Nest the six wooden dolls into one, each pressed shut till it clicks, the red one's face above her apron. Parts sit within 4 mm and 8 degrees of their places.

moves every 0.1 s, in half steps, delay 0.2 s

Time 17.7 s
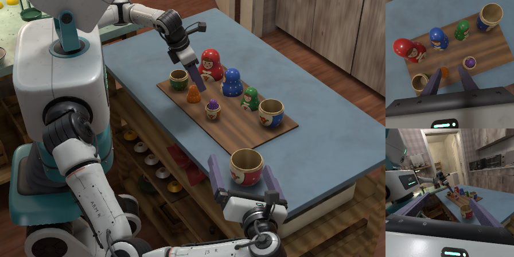C541 R521735493485507599591539511128e460752439 L497784638530595512539500408053e430740685

L492516513
L499514504
L500510502
L500506500
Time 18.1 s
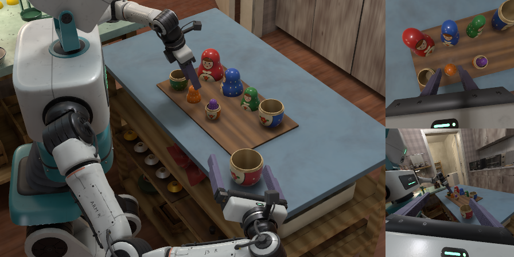C541 R521735493485507599591539511128e460752439 L494787642528595514544500410053e425739687

hold
hold
hold
L500514498498502502500
L500526498
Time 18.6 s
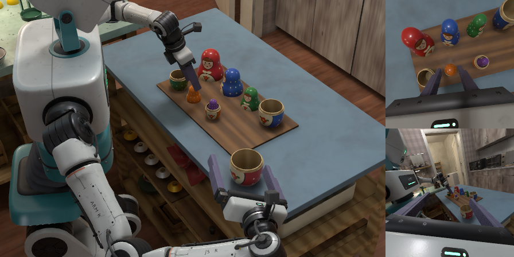C541 R521735493485507599591539511128e460752439 L494788642528595514544500410053e425740687

L500530500
L500526500500500500470
L500522500
L500516500
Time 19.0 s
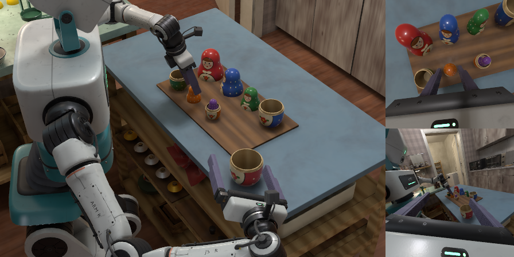C541 R521735493485507599591539511128e460752439 L494793642527595513543500410053e424741687

hold
hold
hold
hold
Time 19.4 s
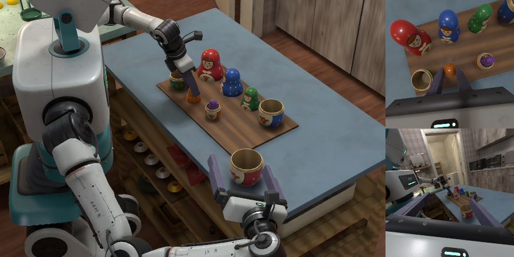C541 R521735492485507599591539511128e460752439 L494795642527595513543500410035e424742687

hold
L500486498
L501468496500502500500
L510446486500510500500
L519436473500520500500
L528440456500528500500
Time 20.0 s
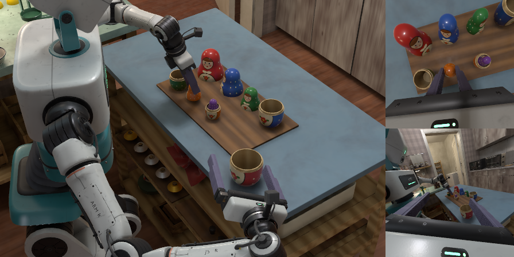C541 R521735493485507599591539511128e460752439 L495789641528595512540500408035e426740687

L538448442500534500500
L545456433500536500500e573490470
L547466431500536500500e567476473
L542480438500526500500e559476472
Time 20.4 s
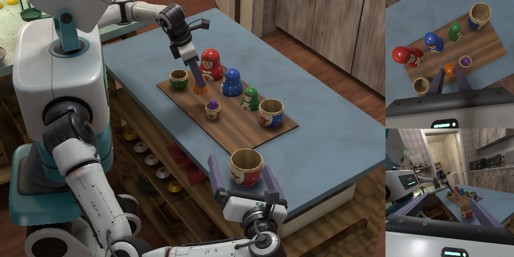C541 R521735493485507599591539511128e461753439 L502777629530595505517500401035e440739681

L534494451498514498500
L518508471498508498500
L507514491
L502514500
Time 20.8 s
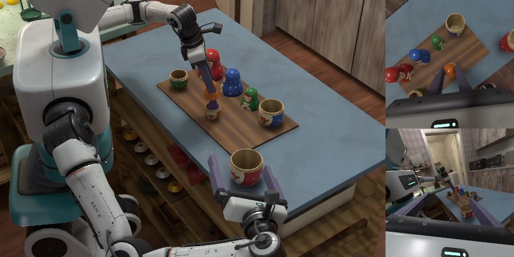C541 R521735493485507599591539511128e461753439 L510776618530595500503500400035e449736676

L500512500
hold
hold
hold
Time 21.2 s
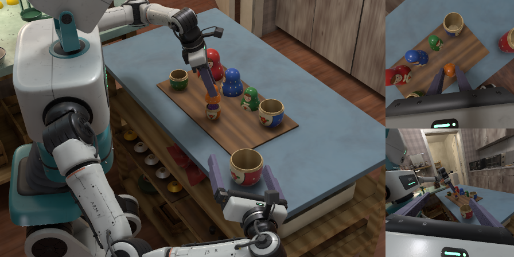C541 R521735493485507599591539511128e461753439 L510777618530595500503499400035e449737676

L500514502
L500528502502500500500
L500532502
L500530500
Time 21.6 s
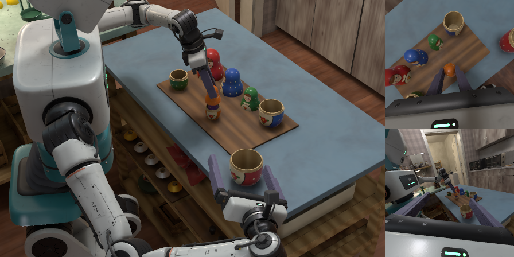C541 R521735493485507599591539511128e461753439 L510781618530595501503500400035e448739676

L498526500500500498500
L498520500
L500518500
L500518500
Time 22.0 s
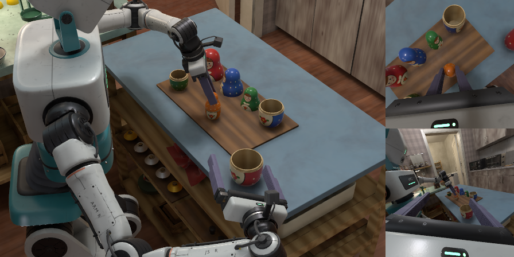C541 R521735493485507599591539511128e461753439 L510786618531595501503500400035e446741677

L500518500
hold
hold
L496494503
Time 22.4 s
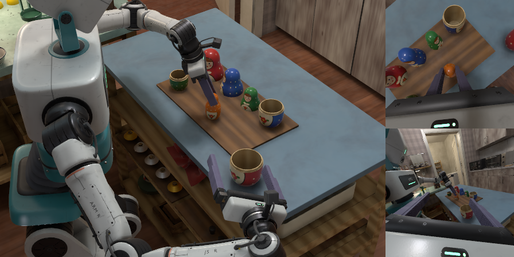C541 R521735492485507599591539511128e460753439 L510786618533595501503500400035e446741677

L491470509499498504500
L483450527500492502500
L468448547500486500500
L455454567500476500500
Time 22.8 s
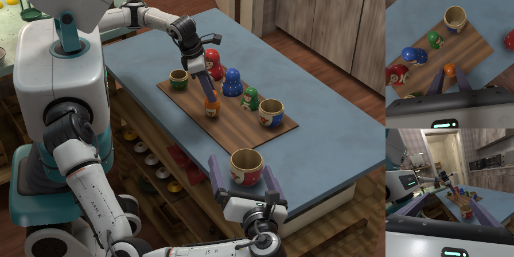C541 R521735493485507599591539511128e461753439 L508781621531595502505500400034e445739678

L445462582500468500500
L440470589500464502500
L438474589500464502500
L438478589500464502500
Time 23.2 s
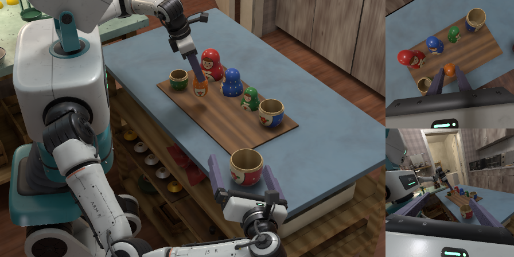C541 R521735492485507599591539511128e461753439 L496772638530595508527500404034e431732687

L441482585502468502500
L451492571502478500500
L461502554500488500500
L478510531
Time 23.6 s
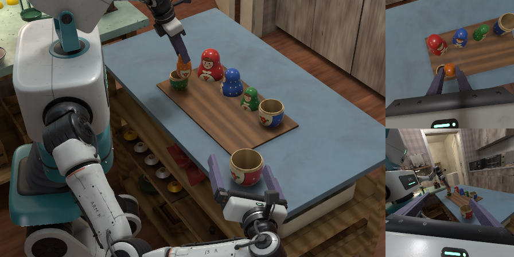C541 R521735492485507599591539511128e461753439 L483768658527595515549500413034e411724693

L491516511500498502500
L498516502
L500510500
L500504500
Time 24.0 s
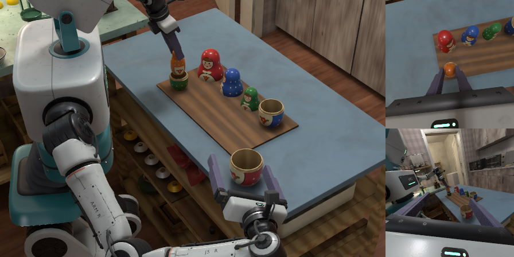C541 R521735493485507599591539511128e461753439 L481771660526595516550500414034e404721694

L500502500
hold
hold
L502510500
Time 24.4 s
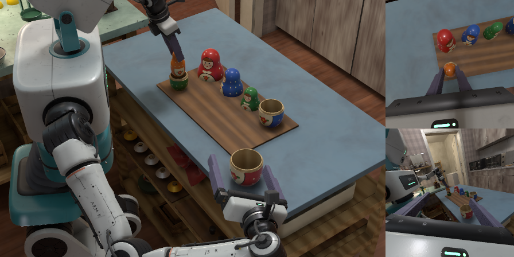C541 R521735493485507599591539511128e461753439 L481772660526595516550500414034e404721694

L502522498
L502534498
L500542498
L500542500
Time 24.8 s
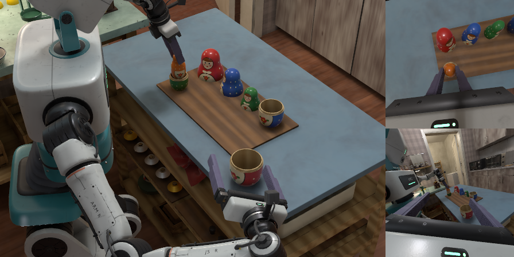C541 R521735493485507599591539511128e461753439 L481776660526595516550500414034e404722694

L500534502500500498500
L500524500
L500516500500500500518
L500508500
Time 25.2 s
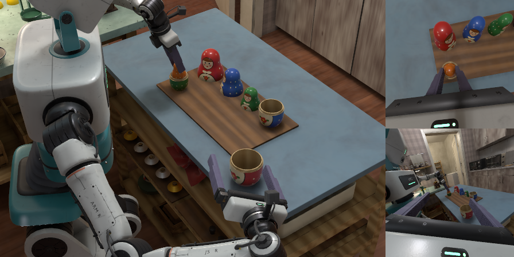C541 R521735493485507599591539511128e461753439 L481784660527595515550500414034e403722694

hold
hold
hold
hold
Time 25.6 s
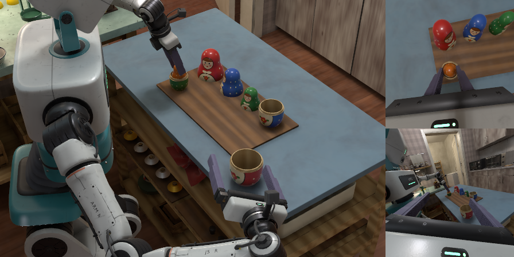C541 R521735493485507599591539511128e461753439 L481785660526595516550500414052e403723694

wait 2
L500482500
L502466500
L513456494500502500500
L529454488500504500504
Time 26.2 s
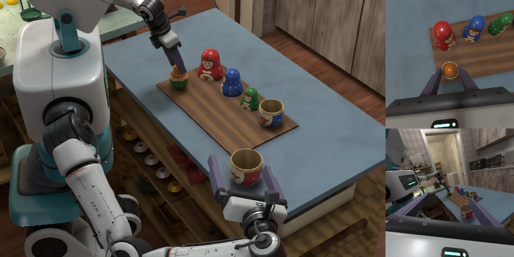C541 R521735493485507599591539511128e461753439 L481781660527595516550500414052e403722694

L548464479502508498500
L565476471501512496508e577528487
L582490462501516496500e586530482
L593500457501522496513
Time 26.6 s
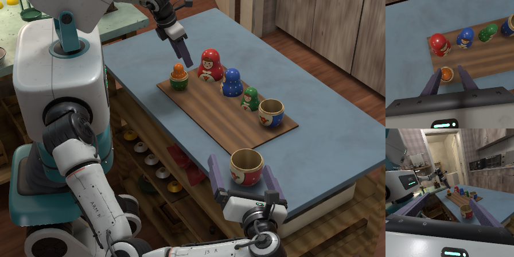C541 R521735493485507599591539511128e461753439 L491773655529595514545500411052e416728692

L599508454501524494500
L601510454503524494500
L601510454503524494500
L601512454501522492500
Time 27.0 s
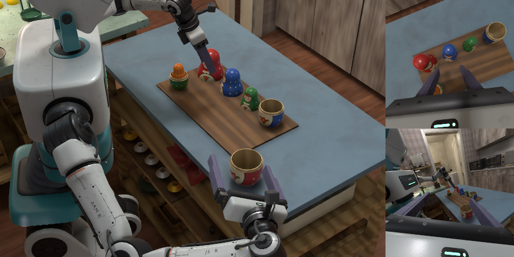C541 R521735493485507599591539511128e461753439 L512774645534594510529500404065e435734685

L599514456501522492500
L593516459501520494500
L578520465501514494500
L559524474
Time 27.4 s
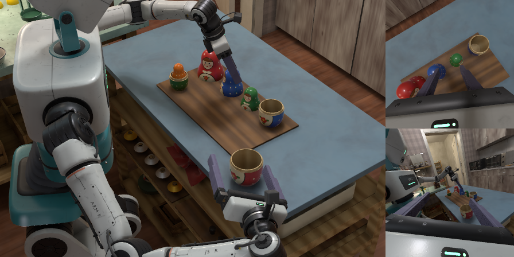C541 R521735493485507599591539511128e461753439 L534777635538592505513500401065e451737675

L535522487
L512520496
L502516500
L500512500
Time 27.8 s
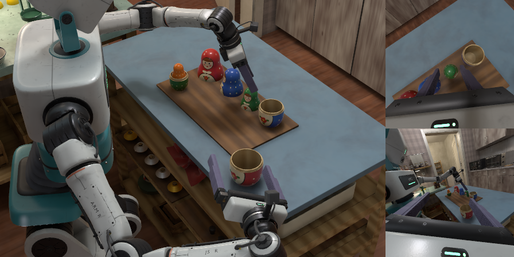C541 R521735492485507599591539511128e461753439 L542782631539592504510500401065e455739670

hold
hold
hold
L498514502
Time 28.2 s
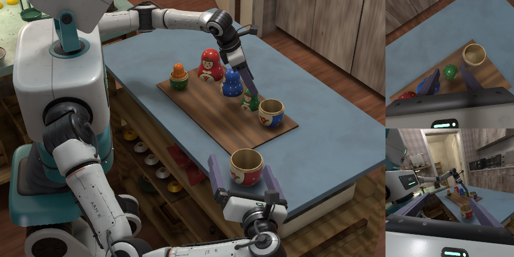C541 R521735493485507599591539511128e461753439 L542784631540592504510500401065e455740670

L498528502
L498536502
L498538500500502500468
L500530500
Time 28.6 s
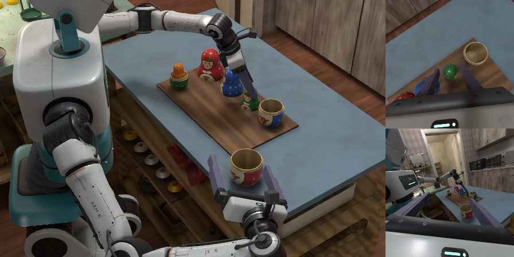C541 R521735493485507599591539511128e461753439 L542789632540592504510500401065e454742670

L500518500500500500500
L500508500
hold
L500500500
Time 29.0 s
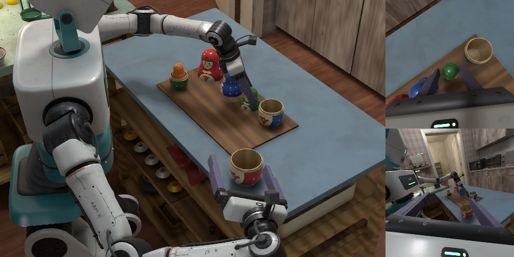C541 R521735493485507599591539511128e461753439 L542793632540592504510500400046e453743670

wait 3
L500482500
L498462500500498500500
L494442503500492500500
L487430508500486500500
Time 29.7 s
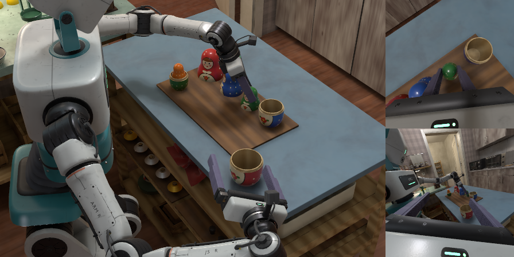C541 R521735493485507599591539511128e461753439 L542791632540591504510500400046e453742670

L478426513500478500500
L468432519500470502500
L457446522500468502500
L447456525500466502500
